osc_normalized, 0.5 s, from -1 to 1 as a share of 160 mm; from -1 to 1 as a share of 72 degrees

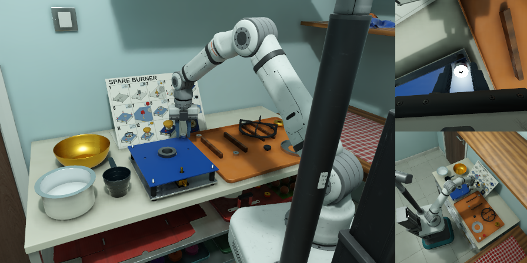R 590 278 80, -1 -1 -100, -8 -100 1, 32. Base. Camera -451 436 585, 89 -18 -42, -19 -98 3

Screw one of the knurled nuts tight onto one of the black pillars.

[0.003, -0.002, 0.001, 0.008, 0.001, 0.173, 0.56, 0.000, 0.000, 0.000]
